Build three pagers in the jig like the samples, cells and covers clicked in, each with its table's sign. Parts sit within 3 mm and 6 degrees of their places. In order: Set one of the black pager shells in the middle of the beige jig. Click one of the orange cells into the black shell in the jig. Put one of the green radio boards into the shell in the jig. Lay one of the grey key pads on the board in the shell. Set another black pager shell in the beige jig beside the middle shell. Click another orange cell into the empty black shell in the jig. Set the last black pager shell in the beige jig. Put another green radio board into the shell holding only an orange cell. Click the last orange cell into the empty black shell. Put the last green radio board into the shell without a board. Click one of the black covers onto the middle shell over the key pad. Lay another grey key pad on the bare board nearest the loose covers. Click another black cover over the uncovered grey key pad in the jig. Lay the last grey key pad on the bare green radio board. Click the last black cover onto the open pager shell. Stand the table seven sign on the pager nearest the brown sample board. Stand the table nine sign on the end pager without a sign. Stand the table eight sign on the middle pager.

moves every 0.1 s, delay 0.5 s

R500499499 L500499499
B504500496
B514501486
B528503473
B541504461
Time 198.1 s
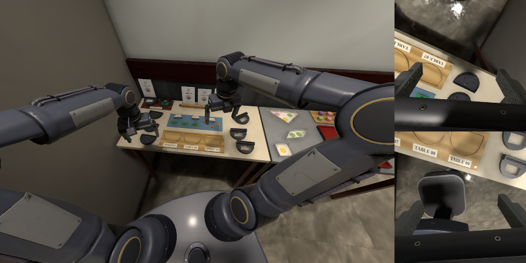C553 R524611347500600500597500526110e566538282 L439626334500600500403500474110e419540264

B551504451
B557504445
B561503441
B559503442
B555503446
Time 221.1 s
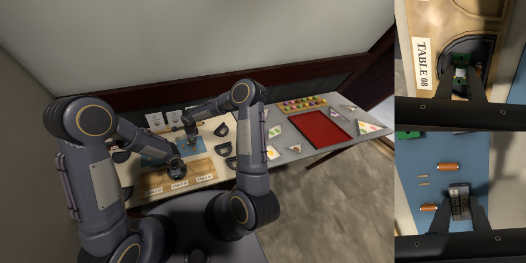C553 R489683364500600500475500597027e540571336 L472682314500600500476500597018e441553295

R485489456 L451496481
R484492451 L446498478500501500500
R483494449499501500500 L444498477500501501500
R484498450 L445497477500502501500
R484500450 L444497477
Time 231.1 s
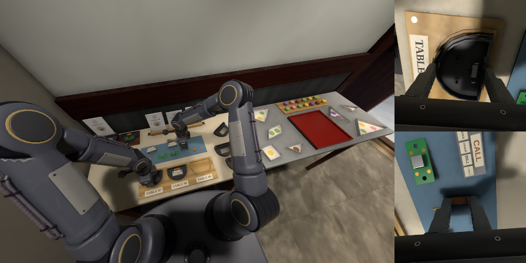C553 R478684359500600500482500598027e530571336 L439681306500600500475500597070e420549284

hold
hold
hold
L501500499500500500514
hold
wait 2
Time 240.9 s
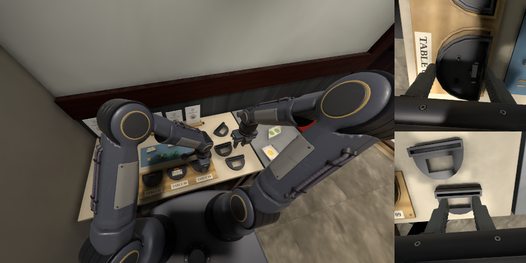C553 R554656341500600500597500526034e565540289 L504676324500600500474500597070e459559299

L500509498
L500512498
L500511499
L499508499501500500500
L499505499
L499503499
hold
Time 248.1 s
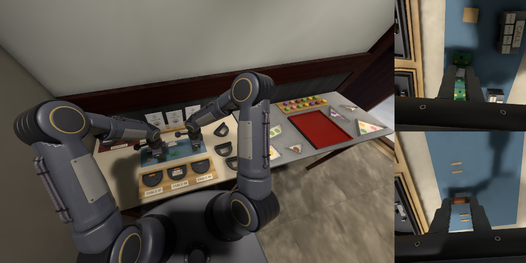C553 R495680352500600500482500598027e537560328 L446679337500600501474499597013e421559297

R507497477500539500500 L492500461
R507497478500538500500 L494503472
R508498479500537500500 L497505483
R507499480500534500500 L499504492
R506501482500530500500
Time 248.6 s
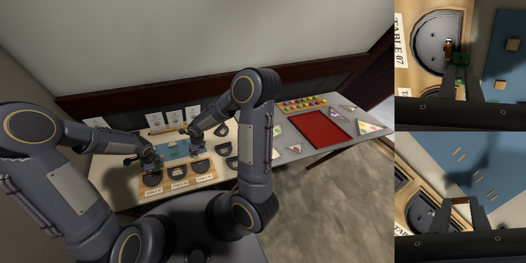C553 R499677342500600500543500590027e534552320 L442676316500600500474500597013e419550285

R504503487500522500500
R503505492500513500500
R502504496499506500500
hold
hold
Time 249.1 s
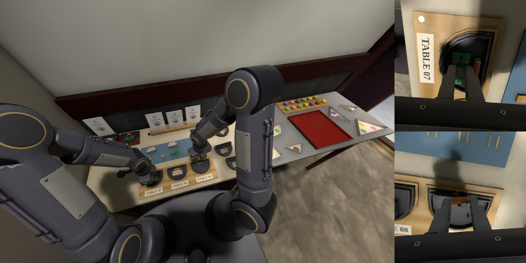C553 R502676331500600500591500542027e528547310 L440678305500600500474500597013e419547281

hold
R500500499501500500500 L501501500
R500502499 L501503500
R501506499 L500505500
R501508499 L500506500
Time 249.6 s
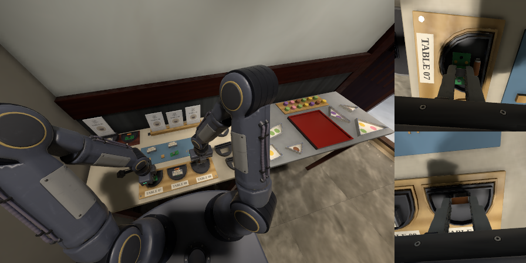C553 R503678328500600499597500526027e525546309 L440678305500600500474500597013e419548281

R501508500 L500505499500499500500
R500507500 L500504499
R500507499 L500504499
R500508499
L501501500
hold
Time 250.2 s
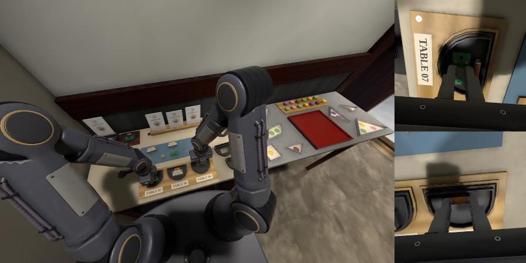C553 R503681328500600500597500526027e522548311 L440680306500600500474500597013e421549284

R501504499
R501500499
hold
R500499499
hold
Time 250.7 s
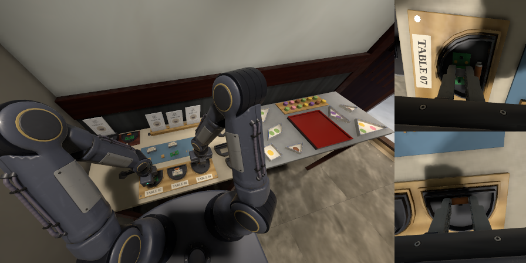C553 R503682329500600501597500526027e521549312 L440682306500600500474500596013e421550286

hold
R500500499
R500501499
hold
hold
R500499499
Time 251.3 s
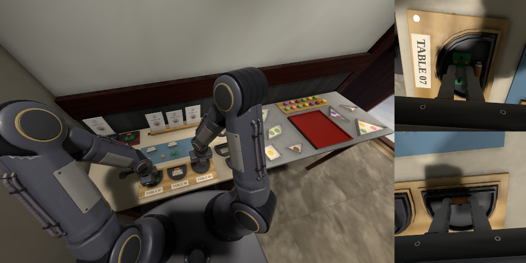C553 R503682328500600500597500526027e522549311 L440682306500600500474500596013e421550286

hold
hold
hold
R501500500500500500510 L500499499501500500510
R501500500500500500507 L500499499501500500505
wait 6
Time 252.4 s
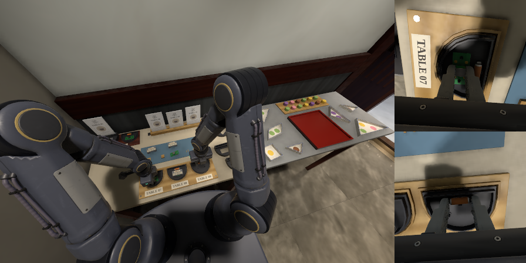C553 R503682328500600500597500526037e522549311 L440682306500600500473500596021e422549285

R500496499500500500516 L501495499
R501492499 L502490500
R507488499500495500500 L506487508500500499500
R514487499500489500500 L511487519501500497500
R525490500500479500500 L518491531501499494500
R536494500500470500500 L523495540502499492500
R542495500500465500500 L526496544502499491500
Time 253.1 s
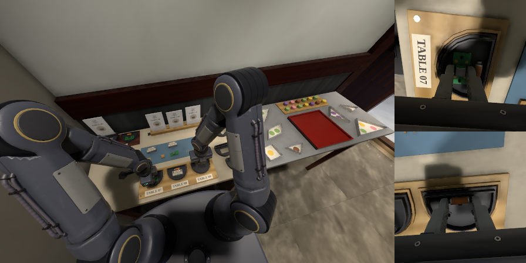C553 R503681328500600500597500526034e522548311 L440681305500600500474500596018e421549285

R544495500500463500500 L526496545502498491500
R544496500500462500500 L525496544503498492500
R545497500500462500500 L524497541503499492500
R545497500500462499500 L519497532502499494500
R543497500500462499500 L512498522502499496500
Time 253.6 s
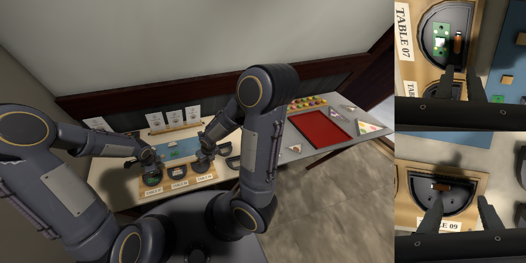C553 R514676328500600500584500554050e536545309 L447676319508600502473500596018e417551285

R540498499500465500500 L507498511
R535499499500470500500 L502499502501500499500
R527499500501477499500
R518498500501484499500 L499500499
R509499500500491500500
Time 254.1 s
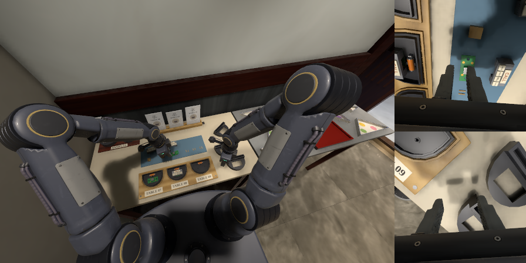C553 R538674329500600500529500596050e560544304 L460674341522597506470501595018e414560295

hold
R500499499
hold
hold
hold
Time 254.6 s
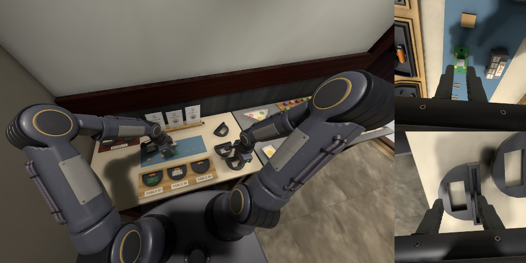C553 R555673329500600500477500597050e571544297 L462674344524597507470501595018e414561296

R499500499 L499499499
hold
hold
hold
R499499499 L502509499501500501508
L504518500502500501500
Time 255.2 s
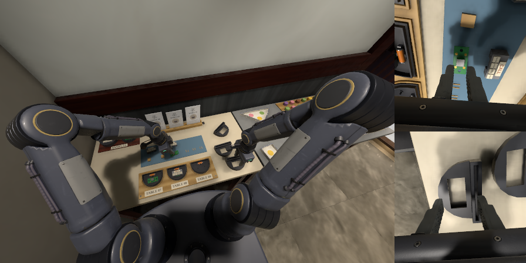C553 R555673329500600500476500597050e571544297 L462674344524597507470501595018e414561296

L505519501502499501500
L504515501
L503508499
L500503499
hold
hold
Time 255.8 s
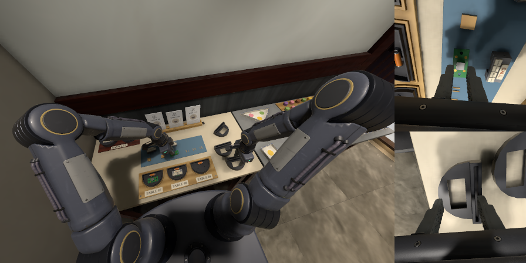C553 R555673329500600500476500597050e570544297 L463679344523597509470499595026e417564300

L500499499500500500484
hold
hold
hold
hold
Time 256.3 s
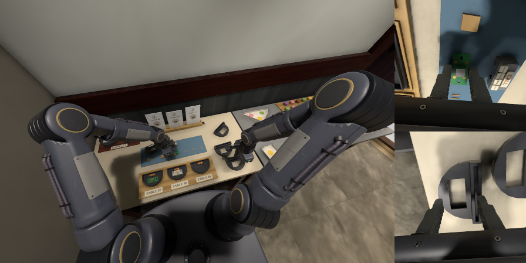C553 R555673329500600500476500597050e571544297 L464682345523597509469498595026e418565301

hold
hold
L500499499500500500496
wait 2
L499495499
L501491498
L510490493500501501500
L522490488499501503500
L535491481498501506500
L545492474497502508500
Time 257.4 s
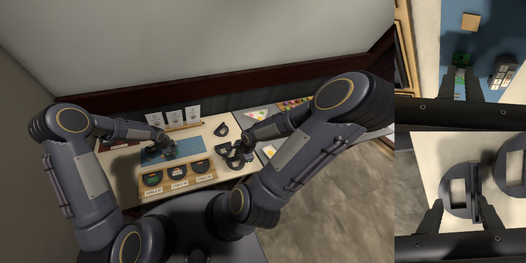C553 R555673329500600500476500597050e571544297 L464682345523597509469498595013e418565301

L550495471496502509500
L550497471496502509500
L549498472497502508500
L543499475498502506500
L531503482498501504500
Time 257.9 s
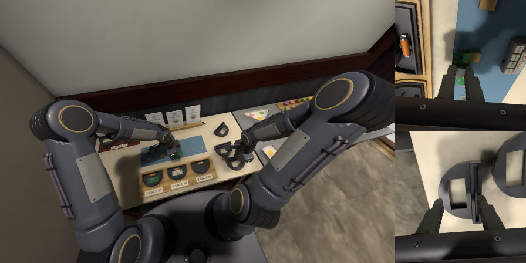C553 R555673329500600500476500597050e571544297 L473677340518598508470498595013e427559300

L519506489499501503500
L509504494
L502501497500500500500
hold
hold
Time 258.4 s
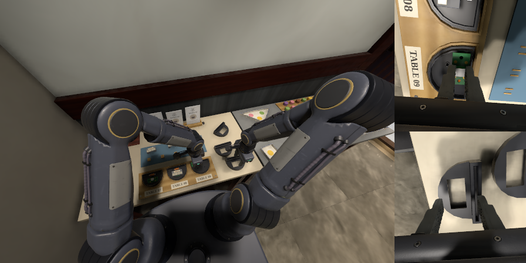C553 R555673329500600500476500597050e570544297 L499676325503600501474499597013e455557298

R500501498500500500540 L499500500
R500502498500500500540 L499502500
R500502499500500500540 L499504500
R500502499500500500540 L500506500
R500502499501500500540 L500506499
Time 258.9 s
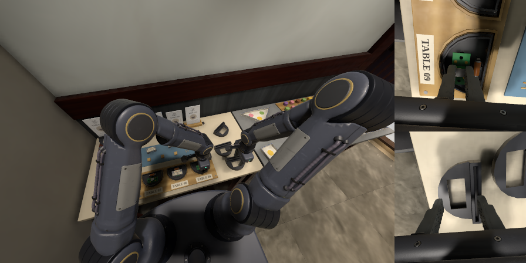C553 R555673329500600500476500597050e570544297 L504678322500600500475500597013e462558298

R500502499501500500532 L499505499
R499501498 L499503499
R499501499 L499502499
R499502499
R500505499
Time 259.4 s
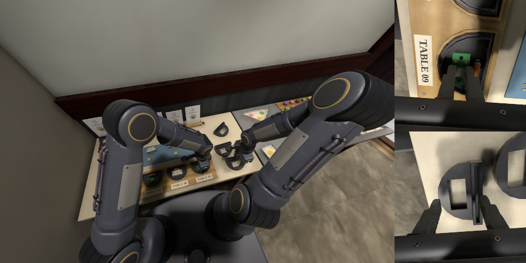C553 R555675329500600500476500597064e570545299 L504680323500600500475500597013e462559299

R500511499
R499517499
R499519499
R500517499
R500509499
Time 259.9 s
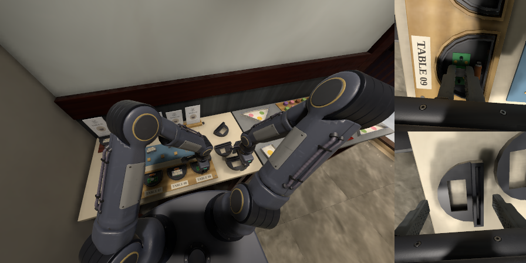C553 R555676329500600500477499597096e570546300 L504682323500600500475500597013e463560300

hold
hold
R499499498500501500470 L499500499500500500510
L499500499500500500505
R499499499
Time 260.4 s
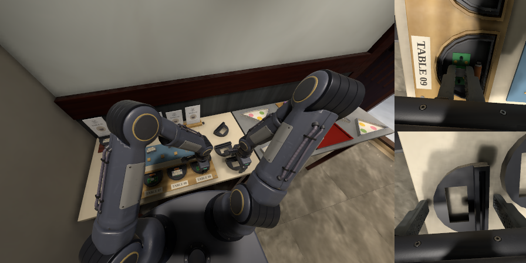C553 R555685329499600500476500597096e568551310 L504682322500600500475500597013e463560299

hold
hold
hold
hold
hold
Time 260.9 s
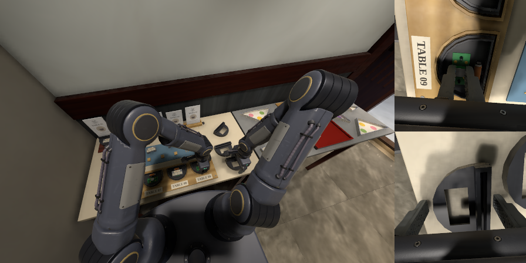C553 R555685328500600500477500597092e567551311 L504682322500600500475500597013e463560300

R500495499 L500495499
R499489499 L498490499
R495480498 L489486503500499500500
R487474497 L477486507
R469478494 L464491512500498500500
R452486491 L453496516500497500500
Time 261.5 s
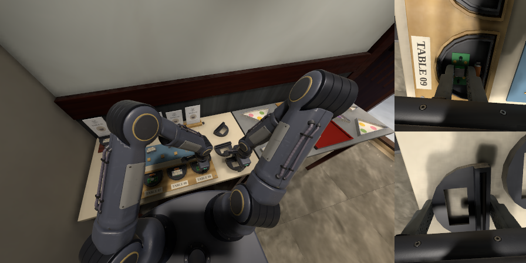C553 R555685328500600500477500597077e567551311 L504682322500600500475500597018e463560300

R442493490 L448498518
R438497489 L448498517500498500500
R438498488500499500500 L450497517500497500500
R438498488 L449497517500497500500
R437498488 L449498518501498500500
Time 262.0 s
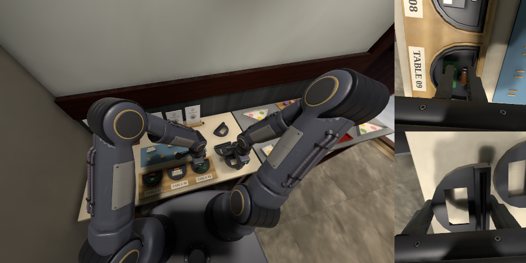C553 R549676328499600500477499597077e567545302 L495676326500600500473500596018e454557298

R439498489 L450498517501498500500
R438498489 L449497518500497501500
R439499489 L449498518500497501500
R442499489 L451498517500498500500
R449499490 L454498515500498500500
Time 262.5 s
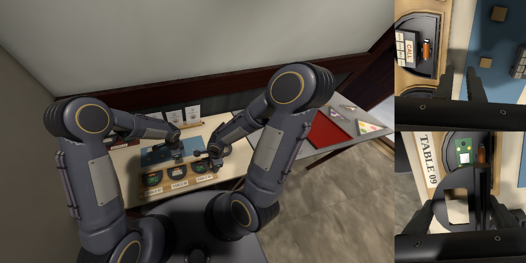C553 R516674322501600500476500597077e548545309 L467675336500600500468500595018e434556298

R463502493 L464498512
R477504495 L476498508501499500500
R489502498 L488499504501499500500
R498500499500500501500 L497499501
hold
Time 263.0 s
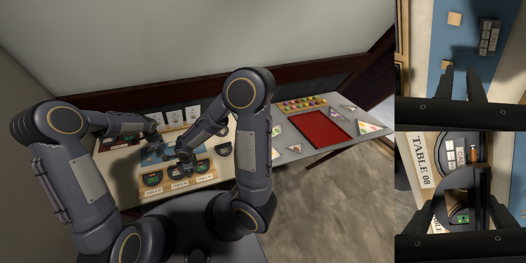C553 R483673317501600500476500597077e525548312 L440674346500600500464500593018e419559296

hold
hold
hold
R501499500 L502499500
R502499500
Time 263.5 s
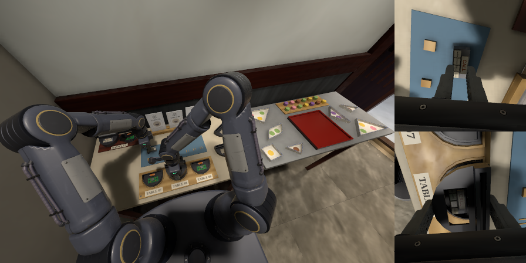C553 R471674314500600500476500597077e517551313 L428674350501600500463500593018e413561295

hold
R501500500
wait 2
R500504499 L501502499500500500526
R500509499 L501504499
R500510499 L500505499
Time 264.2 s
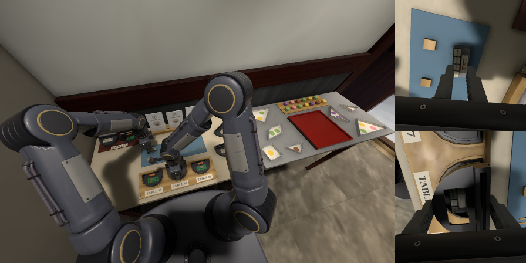C553 R472674315500600500476500597077e517551313 L428674351500600500463500593018e413561295

R500509499 L500505500
R501508499 L501505499
R501508499 L501505499
R501508499 L501505499
R500508500 L500507500
R500508499 L500510500
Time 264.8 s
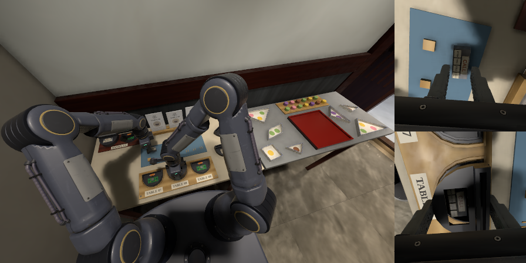C553 R472678315500600500476500597077e514553314 L429675351500600500463500593038e413562296

R501510499 L501512499
R501511499 L501509499
R501509499
R501505499
R501500499
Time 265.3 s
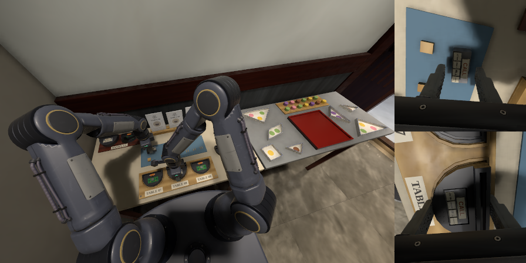C553 R472682315500600500476499597077e511555314 L428679351500600500463500593044e413564298

R501499499
hold
hold
hold
R501499499500500500515 L500499499500500501479
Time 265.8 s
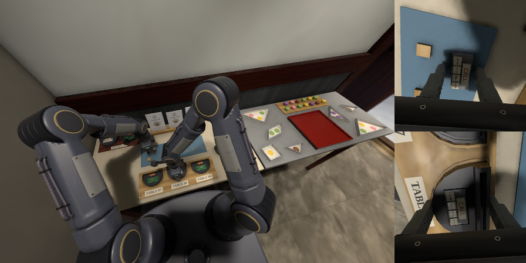C553 R471682315500600501476499597077e510555315 L428683351500600500462500593044e413566300

hold
hold
hold
R500500500
hold
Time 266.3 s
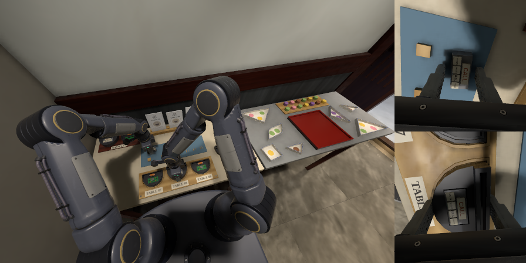C553 R472682315500600500476500597077e511555314 L429683351500600500463500593044e414566300

hold
hold
R501491499500500500504 L501495500500500500495
R502481500 L503490499
R509473503 L512486496
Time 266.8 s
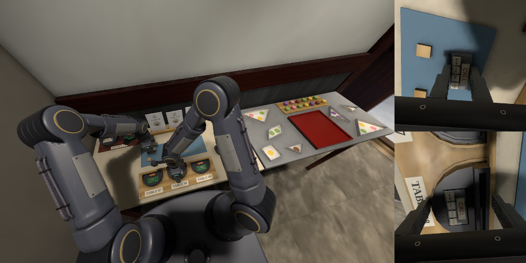C553 R472682315500600500476500597092e511555315 L428683350500600500463500593027e414566300

R518472508500499500500 L523484491500501500500
R531483515 L537485486500502500500
R542495521500499500500 L548488482500502500500
R547501524500498500500 L552490481500502500500
R548502524 L552489480500503499500
R547502523500499500500 L551489480500503499500
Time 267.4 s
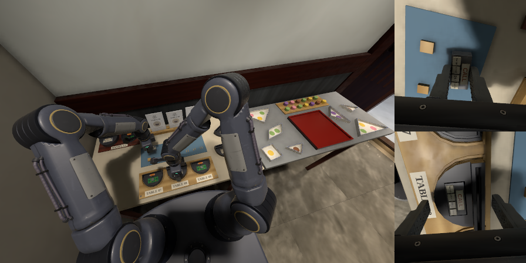C553 R473675315500600500476500597092e518551313 L431679350500600500462500593027e415563298

R546501523500498499500 L551490481500502500500
R547502524 L553491480499502500500
R547502524501499500500 L553493480499503500500
R547501523501499500500 L552496480500503499500
R546501522500498499500 L550499481500502499500
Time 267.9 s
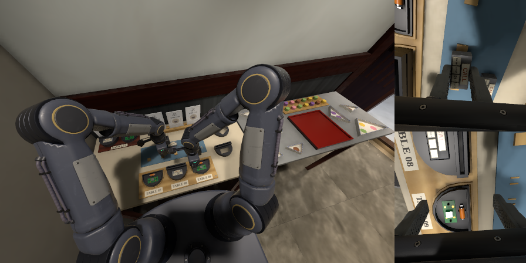C553 R495671327499600500474500597096e538548314 L455672341500600501467499594027e427556296

R543502522 L548506481500502500500
R540502522500499500500 L544513483500502500500
R534501517501499500500 L534515486
R524500511 L523513491500501499500
R511499505 L510508495
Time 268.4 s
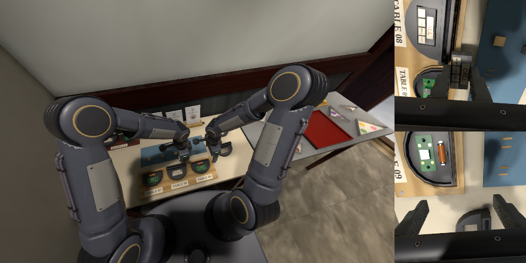C553 R520672340499600500471500596096e556549313 L483669330500600500471500596027e443553295

R502499501500499499500
hold
hold
hold
hold
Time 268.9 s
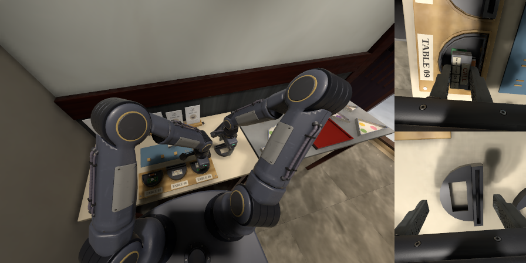C553 R540673350499600500469500595096e566551312 L504675323500600500474500597027e459557297

R498499499 L499499499
L498499499
R498499499
hold
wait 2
R500507498 L499502498
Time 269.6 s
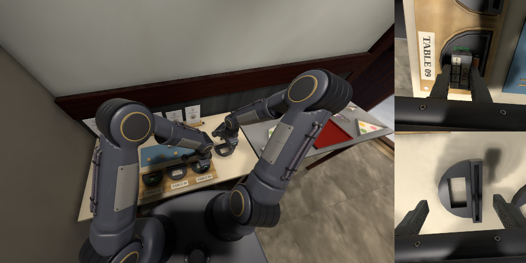C553 R541673351500600500468500595096e566551312 L505675322500600500474500597027e460557297

R500515498500501500500 L499505498
R500520498 L500507499
R500520499 L500506499
R499517499 L499505499
R500513499 L499505499
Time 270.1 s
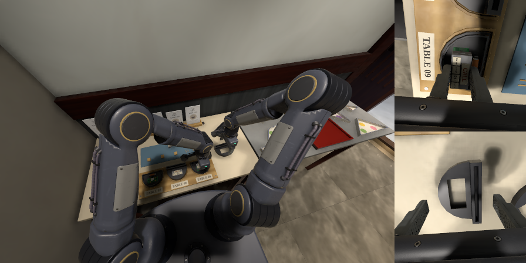C553 R540674351500600500468500595096e566551312 L504675322500600500474500597027e460557297

R500507499
L500502499
hold
hold
R499499499500500500470 L499500499501501500510
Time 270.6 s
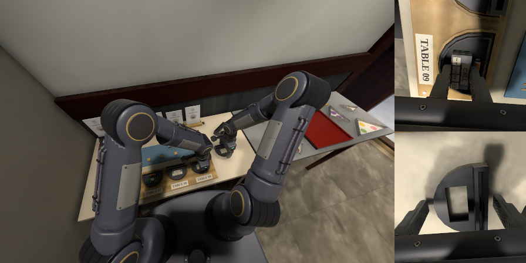C553 R541684350500600500469500595096e564556320 L504679322500600500474500597027e461559298

L499500499501501500509
hold
hold
hold
hold
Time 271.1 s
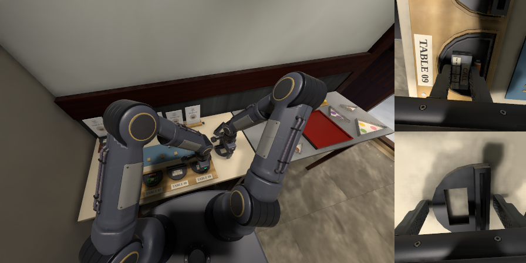C553 R541685350500600500469500595096e563557321 L504680322500600500474500597027e462559299

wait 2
R500495499 L500494499500500500508
R499490498 L498488500
R495483495 L491484506
R488479491 L481484514500499500500
R477480483500501500500 L469490524
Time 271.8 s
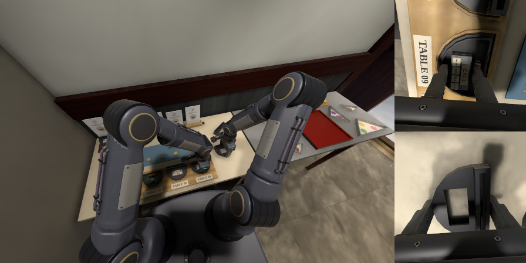C553 R541685350500600500469500595077e563557321 L504680322500600501475499597036e462559299

R468484476500502500500 L461496531500499500500
R464488474 L458500533500499500500
R463491472500501500500 L458500533500499500500
R462494471500502500500 L457500534500499500500
R462497471 L458499534
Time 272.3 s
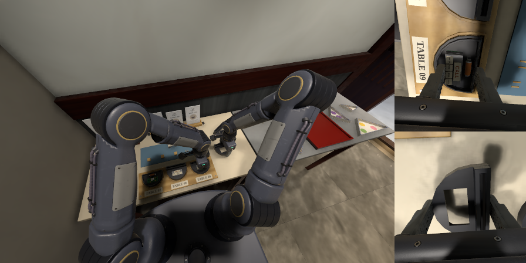C553 R538679349500600500469500595077e563553316 L500674326500600500474500597044e456557298

R465499473500501500500 L460500533501499500500
R468500475500501501500 L462500530
R475502481500501501500 L469500524500499501500
R484504488 L479500516
R492502494 L489499509
